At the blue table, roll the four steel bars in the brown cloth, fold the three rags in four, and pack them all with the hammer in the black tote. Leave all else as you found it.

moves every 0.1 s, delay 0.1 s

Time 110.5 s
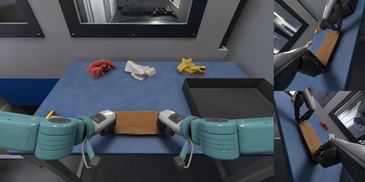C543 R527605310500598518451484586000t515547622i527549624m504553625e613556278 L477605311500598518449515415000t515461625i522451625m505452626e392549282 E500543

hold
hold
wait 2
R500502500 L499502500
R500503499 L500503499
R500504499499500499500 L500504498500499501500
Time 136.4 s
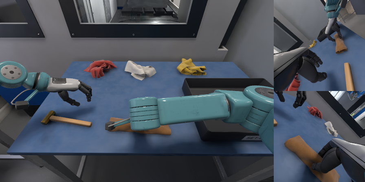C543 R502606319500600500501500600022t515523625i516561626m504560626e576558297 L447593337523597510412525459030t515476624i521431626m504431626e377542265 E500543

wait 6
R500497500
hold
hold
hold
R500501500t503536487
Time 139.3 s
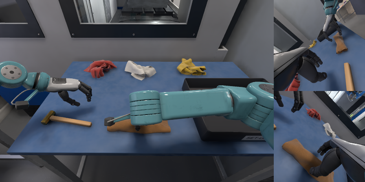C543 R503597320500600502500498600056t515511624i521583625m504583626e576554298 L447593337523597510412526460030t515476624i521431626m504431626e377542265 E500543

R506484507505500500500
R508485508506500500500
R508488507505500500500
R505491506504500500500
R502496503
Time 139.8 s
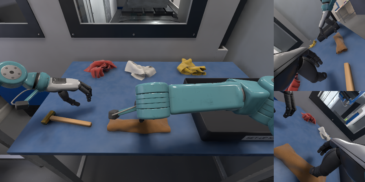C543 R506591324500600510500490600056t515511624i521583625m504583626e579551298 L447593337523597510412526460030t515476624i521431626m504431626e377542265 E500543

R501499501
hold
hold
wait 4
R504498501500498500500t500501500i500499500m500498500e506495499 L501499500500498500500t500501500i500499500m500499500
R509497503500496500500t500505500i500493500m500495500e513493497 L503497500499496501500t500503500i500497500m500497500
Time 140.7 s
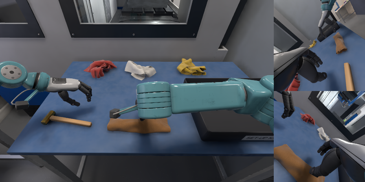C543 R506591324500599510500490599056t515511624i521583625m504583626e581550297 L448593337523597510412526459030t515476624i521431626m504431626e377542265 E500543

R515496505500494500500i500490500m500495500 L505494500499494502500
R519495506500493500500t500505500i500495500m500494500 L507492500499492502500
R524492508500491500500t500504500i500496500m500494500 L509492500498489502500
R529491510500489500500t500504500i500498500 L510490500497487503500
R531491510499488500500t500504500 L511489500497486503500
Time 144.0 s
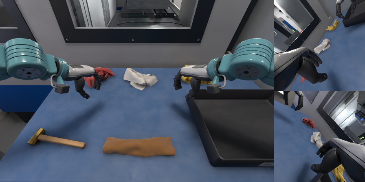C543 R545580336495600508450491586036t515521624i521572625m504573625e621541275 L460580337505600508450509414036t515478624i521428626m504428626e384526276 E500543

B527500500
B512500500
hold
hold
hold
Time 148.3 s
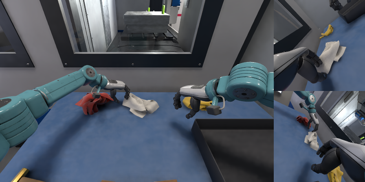C535 R545583335495600508450491586036t515521624i521572625m504573625e621544271 L483603378518598510415521451032t515476624i521430625m504430626e429554298 E500536

L500505501
L500508501
L501511501
L501512501
L501511501
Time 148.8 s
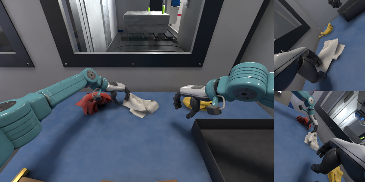C535 R545583335495600508451491586036t515521624i521572625m504573625e621544271 L483608379518598510415521451032t515476624i521430625m504430626e431556298 E500536

L500509501
L501507500
hold
L500501500
Lt500500501
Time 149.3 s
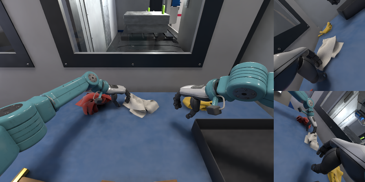C535 R545583335495600508450491586036t515521624i521572625m504573625e621544271 L484611379518598510415521451031t515476624i521430625m504430626e433558298 E500536

hold
Lt500498501i500502501m500503500
L501501501t500495500i500504500m500506500
L502502502t500494500i500505500
Lt500494500i500506500m500506500
L502501501t500495500i500505500m500506500
L502501501t500495500i500506500m500506500
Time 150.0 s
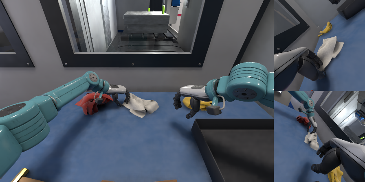C535 R545583335495600508450491586036t515521624i521572625m504573625e621544271 L484611379518598510415520451017t515469625i521437626m504438626e435558298 E500536

L503501502t500495500i500506500m500506500
L503501502t500495500i500506500m500506500
L503501501t500495500i500506500m500506500
L502501501t500495500i500506500m500506500
L502501501t500495500i500506500m500506500
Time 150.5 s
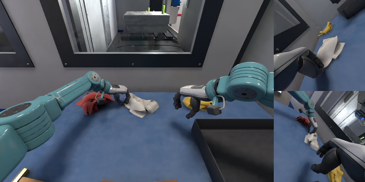C535 R545583335495600508450491586036t515521624i521572625m504573625e621544271 L486611380518598510415521451001t515462625i521445626m504447626e439558298 E500536

L503501501t500494500i500507499m500506500
L502501502t500493499i500507498m500504499
Lt500492499i500507498
Lt501491497i499508497m500503498
L500502500t502480492i498515494m501506497
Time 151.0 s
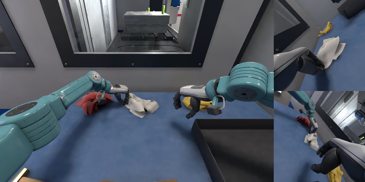C535 R545583335495600508450491586036t515521624i521572625m504573625e621544271 L486611381518598510415521451000t515460626i522448626m504453625e442557298 E500536

Lt504470486i497522490m501510495
Lt504470484i497521489m501510494
Lt504471485i497521490
hold
Lt504472486
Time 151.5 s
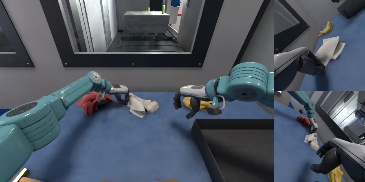C535 R545583335495600508450491586036t515521624i521572625m504573625e621544271 L486612381518598510415521451000t515455624i521451625m506454625e442557298 E500536

L500498500
L500496499
L500494499
L500492499
L500489498501500499500
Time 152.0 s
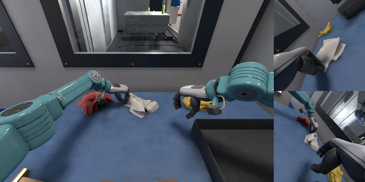C535 R545583335495600508450491586036t515521624i521572625m504573625e621544271 L487609380518598511415521451000t514456624i521451625m506454625e438557298 E500536

L500487496t501502501i499500500m498497501e479493500
L499486494500499499500t500502500i500498500m498495501
L500483493500497499500
L500482491501496499500t500499499
L499480490501496498500t500497499i500502500m500499500
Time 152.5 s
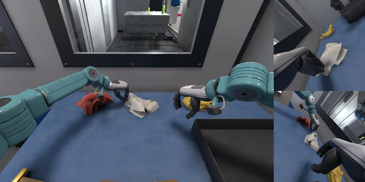C535 R545583335495600508450491586036t515521624i521572625m504573625e621544271 L486601377519597513417522448000t514458624i522448626m504450626e425552297 E500536

L499482491501497498500t501496498i500503499m500501499
L500486493500497499500t501497499
L501492496500498499500
L500497498t501497499
hold
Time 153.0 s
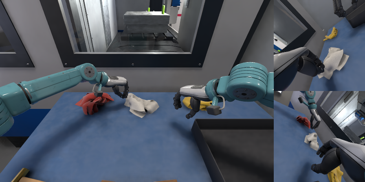C535 R545583335495600508450491586036t515521624i521572625m504573625e621544271 L486595374520597514420525445000t514457624i522449625m504450625e418548296 E500536

L500500500
Rt500501500m500499500
R497501502i500499500 L498499499499499499500t501500500i500499500m500498500
R493502504500501500500t500507499i500496499m500498499 L494497497497498499500t500511501i500489502m500492501
R487504508499502500500t500503500i500498500m500497500 L489495495495497497500t501520501i501481501m500481501
R482504511499503499500t500505500i500497500m500498500 L484493493493496496500t500523500i500482500m501479500e485494495
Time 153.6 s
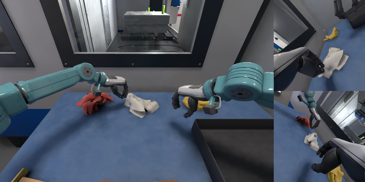C535 R542583337495600507452491587029t515526624i521570625m504571625e618545274 L484594373522597511422524442011t514466625i522439627m503442626e415548295 E500536

R477506515499503499500t501510498i500494499m500496499 L479491491491494495500i499485499e481492493
R472507517499504499500t500501500i500499500m500499500 L475489489489492494500t500508500i499492499m500492500e478493491
R470508519499504499500t500496500 L473488488488492492500t500502500m500497500e476495488
R469508520499505499500 L472488488488492492500t501500500i500500499
R470508519499504500500 L473488488488492492500
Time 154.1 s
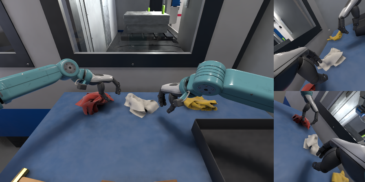C535 R528587346498600505458495591027t515526624i521568625m504569625e604546286 L471588367533594496434520428041t515481624i522425625m504426625e404544290 E500536

R472508517499504500500 L476489487488492492500
R477508515499503499500 L478491488488492491500
R480508513499502499500 L480492489489492490500
R484508511 L483494489490492490500
R487508509500501500500 L485495490491491489500
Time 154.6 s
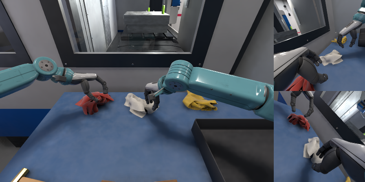C535 R516591354499600502462497593029t515525624i521569625m504569625e590548294 L461583360550585484448514416040t515481624i522426625m504426625e394545283 E500536

R490508508 L487496490491491489500
R491508507500500500500 L488497491491492489500
R491507507499500500500 L489496491492492488500
R491507507 L489497490492491488500
R491507506e488499504 L488497490492491488500
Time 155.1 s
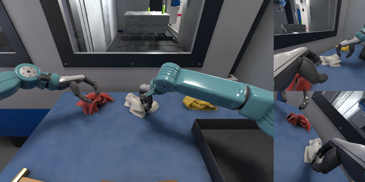C535 R511595358499600501463499593029t515525624i521569625m504569625e583550296 L455580355569570481465509407040t515481624i522426625m504426625e385548275 E500536

R491507506500500499500 L489497490492492488500
R492507507 L489497490492492488500
R492509506499500500500 L489498490493492488500
R494510505 L490497491494492487500
R495511504 L491498492495493486500
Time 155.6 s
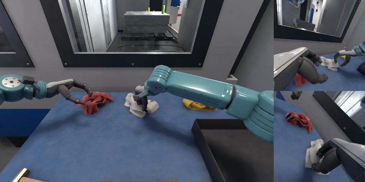C535 R507600361500600500463500593029t515525624i521569625m504569625e577551297 L449578349587548486483502401040t515481624i522426625m504426625e379551266 E500536

R497511504 L492499493496494487500
R498510503 L494499494497495489500e495515487
R499508502 L496499495498496491500
R500506501 L497500496499497493500
R500504501 L498500498500498495500
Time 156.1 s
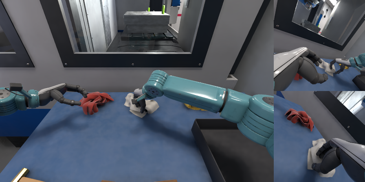C535 R506605362500600500463500593029t515525624i521569625m504569625e575553297 L447577347594533491491500400040t515481624i522426625m504426625e376557259 E500536

hold
hold
hold
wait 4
R500504500 L500500499
R500508500
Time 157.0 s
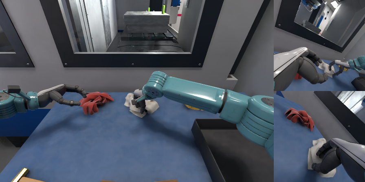C535 R506606362500600500463500593029t515525624i521569625m504569625e575554297 L447577347595531492491500400040t515481624i522426625m504426625e376557259 E500536

R499510500 L500500500
R499510501
R500510501
R501510500
R500506500
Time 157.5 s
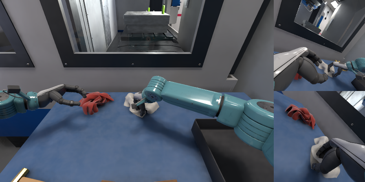C535 R506611362500600500463500593029t515525624i521569625m504568625e574557297 L447577347595531492491500400040t515481624i522426625m504426625e376557259 E500536

R500503500
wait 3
Rm500501501
R500502500i500501501
hold
R500503500
hold
hold
Rt500503501i500495500m500496500
R500503501i500494500m500495500
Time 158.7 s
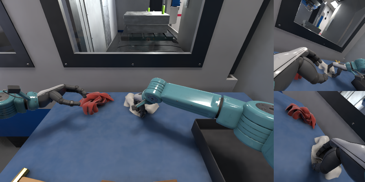C535 R506611363500600501463499593027t515525624i521567626m504568625e574557297 L447577347595531492491500400040t515481624i522426625m504426625e376557259 E500536

R499503502t500504500i500494500m500495500
R499503502t500506500i500493500m500495500
R499503502i500493500m500495500
Rt500505500i500493500m500495500
R500503501t500505500i500493499m500495500
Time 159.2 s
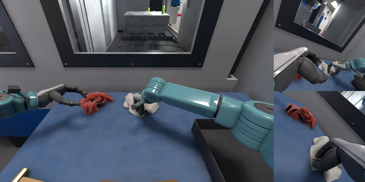C535 R505611364499600501463499593011t516532625i521557626m504559625e573557297 L447577347595531492491500400040t515481624i522426625m504426625e376557259 E500536

R500503502t499505500i500493499m500495500
R499503502t499505500i500493499m500495500
R499503502t500506500m500495500
R500503502t500506500i500495499m500495500
R499503502m500495500
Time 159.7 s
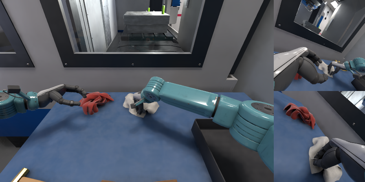C535 R505611365500600500463500593000t515536626i521550626m504552625e571557297 L447577347595531492491500400040t515481624i522426625m504426625e376557259 E500536

R499504502t500503499m500495500
Rt501514496i499493498m500497499
R500503500t502526490i498487494m500495496
Rt504536484i498480490m501492494
Rt504536484
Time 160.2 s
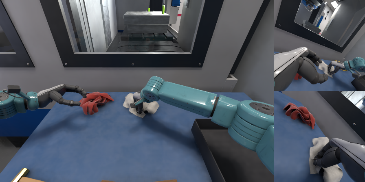C535 R504612365500600500463500593000t513538625i518550625m504549625e571557297 L447577347595531492491500400040t515481624i522426625m504426625e376557259 E500536

Ri501479490
hold
hold
R500500500
hold
R500498500
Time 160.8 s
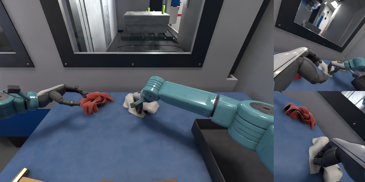C535 R505611365500600500463500593000t515538626i521549625m506550625e571557297 L447577347595531492491500400040t515481624i522426625m504426625e376557259 E500536

R500495499
R500490499501500500500
R500485498503500500500
R500482497504500501500
R500480496503500502500
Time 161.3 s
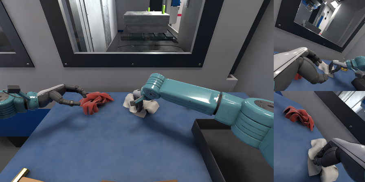C535 R505605364499600504463496593000t515539626i521549625m506550625e573555297 L447577347595531492491500400040t515481624i522426625m504426625e376557259 E500536

R501479496503500502500
R501480496504500501500
R500484496503500501500
R499488497502500501500
R500493499
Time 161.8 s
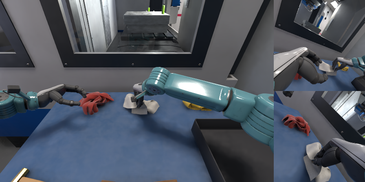C535 R504596363497600509463490592000t515539626i521549625m506550625e577552297 L447577347595531492491500400040t515481624i522426625m504426625e376557259 E500536

hold
hold
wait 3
R500495498501499501500
R499490496502498501500
R498483494504497502500e509491499
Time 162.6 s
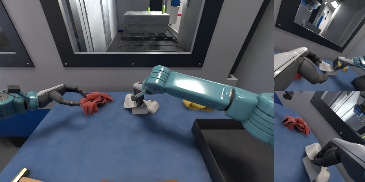C535 R505594362496599510462489592000t515539626i521549625m506550625e579551297 L447577347595531492491500400040t515481624i522426625m504426625e376557259 E500536

R498477492505496503500
R498471489506495503500
R497466488507495504500
R497464487507494504500
R497464487507494504500
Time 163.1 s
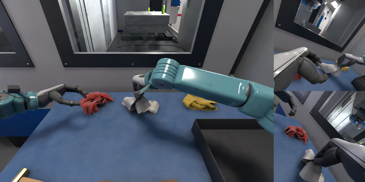C535 R503580357489597520456477587000t515539626i521549625m506550625e586546295 L447577347595531492491500400040t515481624i522426625m504426625e376557259 E500536

R497464487507494504500
R498464488508494505500e513488495
R499463488508494506500e513488495
R499464488508494506500e512490495
R499465489508494506500
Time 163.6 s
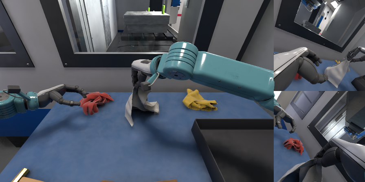C535 R501560351478592532450461577000t515539626i521548625m506550625e593540293 L447577347595531492491500400040t515481624i522426625m504426625e376557259 E500536

R499464489508494506500
R500464489508494506500
R500464490508494506500
R500468491507495506500
R500474492506496505500
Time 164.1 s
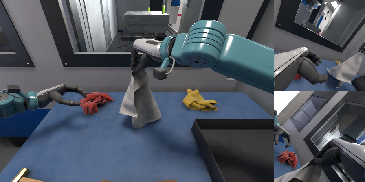C535 R500541346464583543447445564000t514539626i521548625m506550625e598537290 L447577347595531492491500400040t515481624i522426625m504426625e376557259 E500536

R500481494504497503500
R500486496503498502500e503494498
R500493498e503495498
hold
hold
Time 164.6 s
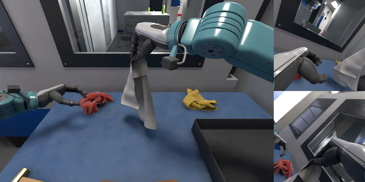C535 R500533344459579546447439559000t514539626i521548625m506550625e599535289 L447577347595531492491500400040t515481624i522426625m504426625e376557259 E500536

hold
hold
hold
hold
hold
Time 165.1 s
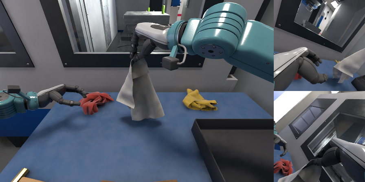C535 R500533344459579546447439559000t514539626i521548625m506550625e599535289 L447577347595531492491500400040t515481624i522426625m504426625e376557259 E500536

hold
hold
hold
hold
hold
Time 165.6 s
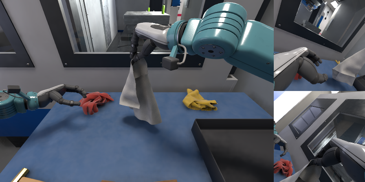C535 R500533344459579546447439559000t514539626i521548625m506550625e599535289 L447577347595531492491500400040t515481624i522426625m504426625e376557259 E500536

hold
hold
hold
hold
hold
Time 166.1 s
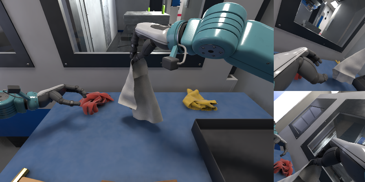C535 R500533344459579546447439559000t514539626i521548625m506550625e599535289 L447577347595531492491500400040t515481624i522426625m504426625e376557259 E500536

hold
hold
hold
hold
hold
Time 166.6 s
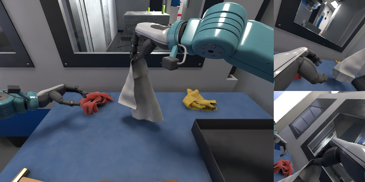C535 R500533344459579546447439559000t514539626i521548625m506550625e599535289 L447577347595531492491500400040t515481624i522426625m504426625e376557259 E500536

hold
hold
hold
hold
hold
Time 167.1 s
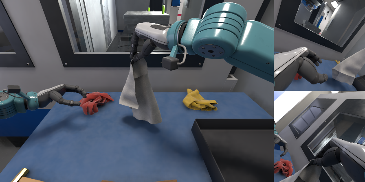C535 R500533344459579546447439559000t514539626i521548625m506550625e599535289 L447577347595531492491500400040t515481624i522426625m504426625e376557259 E500536

hold
hold
hold
hold
hold
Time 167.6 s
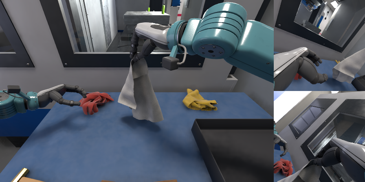C535 R500533344459579546447439559000t514539626i521548625m506550625e599535289 L447577347595531492491500400040t515481624i522426625m504426625e376557259 E500536

hold
hold
hold
hold
hold
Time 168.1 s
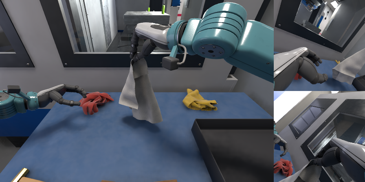C535 R500533344459579546447439559000t514539626i521548625m506550625e599535289 L447577347595531492491500400040t515481624i522426625m504426625e376557259 E500536

hold
hold
hold
hold
hold
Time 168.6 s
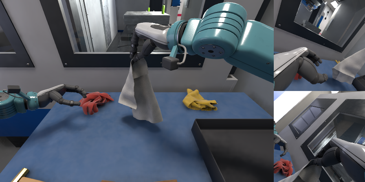C535 R500533344459579546447439559000t514539626i521548625m506550625e599535289 L447577347595531492491500400040t515481624i522426625m504426625e376557259 E500536

hold
hold
R500499501 L501499499501500502500t500502500i500498500m500498500
R500498501500501501500 L502498498503501504500
R500497501500502501500 L502497497506501507500e498500496
R500497502500503500500 L503497496508500509500
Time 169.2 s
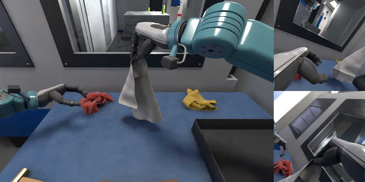C535 R500532344459579546448438559000t514539626i521548625m506550625e599535289 L447576346593535492490503401043t515482624i522424625m504424625e375557258 E500536

R501496503500504500500 L504496494509500511500
R501495503500504500500 L505495493511500513500
R502495502500504500500 L506495493512500514500
R502495502501505500500 L506494493512500514500
R501495503501505500500 L506495493511500514500
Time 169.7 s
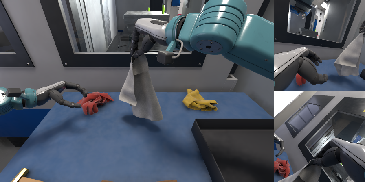C535 R501530345463579549452438563000t514539626i521548625m506550625e597534290 L450575343583555501488520403044t515483624i522424625m504424625e373552255 E500536

R501495503500504500500 L506495493511500514500
R501495503500504500500 L506496493511501514500
R501495503500504500500 L506496493512501514500
R501495503500505500500 L506496492512500514500
R501495503500505500500 L506496492511500514500
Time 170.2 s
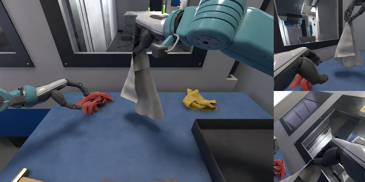C535 R502527347467579552457438566000t515539626i521548625m506550625e595532291 L452573340567573514480536409044t515483624i522424625m504424625e371546253 E500536

R501495503500504500500 L506496493511500514500
R501496503500504500500 L507496494512501514500
R502496503500504500500 L508497494512501514500
R501496503500504500500 L510498495512500514500
R501496503500505500500 L511497496512500514500e503499507
